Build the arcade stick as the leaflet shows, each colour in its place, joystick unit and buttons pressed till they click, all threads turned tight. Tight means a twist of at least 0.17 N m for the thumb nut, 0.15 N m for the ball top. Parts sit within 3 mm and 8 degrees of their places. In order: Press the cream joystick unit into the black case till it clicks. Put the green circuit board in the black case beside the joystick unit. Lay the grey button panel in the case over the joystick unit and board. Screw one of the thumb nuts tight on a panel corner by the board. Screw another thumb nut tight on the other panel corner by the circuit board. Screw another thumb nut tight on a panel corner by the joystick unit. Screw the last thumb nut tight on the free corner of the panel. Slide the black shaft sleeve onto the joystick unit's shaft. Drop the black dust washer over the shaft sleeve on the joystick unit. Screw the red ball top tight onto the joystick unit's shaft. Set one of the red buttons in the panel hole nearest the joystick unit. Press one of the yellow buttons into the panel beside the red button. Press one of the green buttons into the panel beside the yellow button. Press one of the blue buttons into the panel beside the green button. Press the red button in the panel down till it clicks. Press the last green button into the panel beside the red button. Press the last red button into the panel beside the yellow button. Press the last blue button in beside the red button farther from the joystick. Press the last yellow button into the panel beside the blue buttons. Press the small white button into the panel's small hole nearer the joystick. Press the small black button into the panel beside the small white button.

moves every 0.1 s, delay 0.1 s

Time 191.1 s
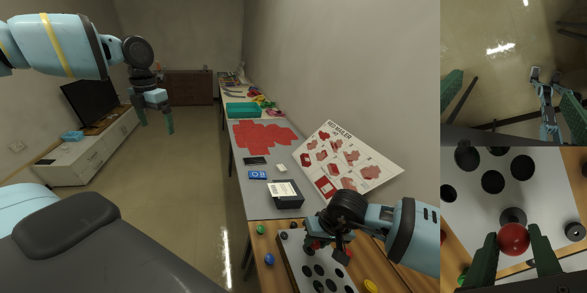C536 R580639299501600500403501524033e623561240 L448563358500600500589500455110e394505302

R500501499500556501500
R500501499500556500500
R500501499500557500500e501504499
R499501499500557501500
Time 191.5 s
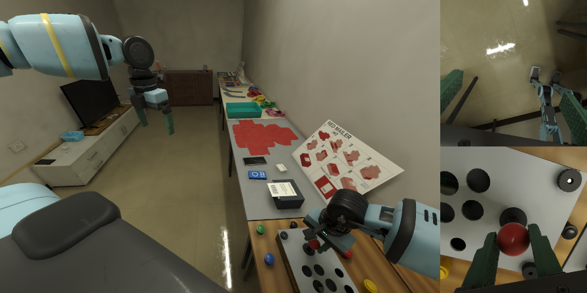C536 R580639299501600500454501589033e623564239 L448563358500600500589500455110e394505302

R499501499500556501500
R499501500500556500500
R499501500500556500500
R499501500500556500500e500504498
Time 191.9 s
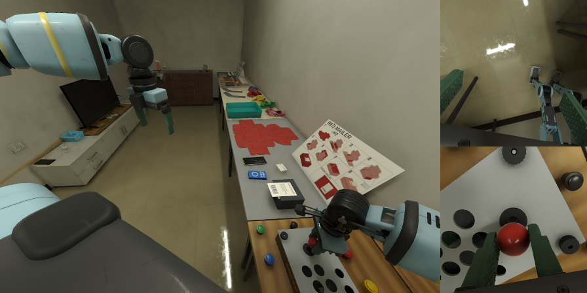C536 R580639298501600500538500593033e623566238 L448563358500600500589500455110e394505302

R499501500500557500500
R499501500500557500500
R499501500500556500500
R500501500500556500500
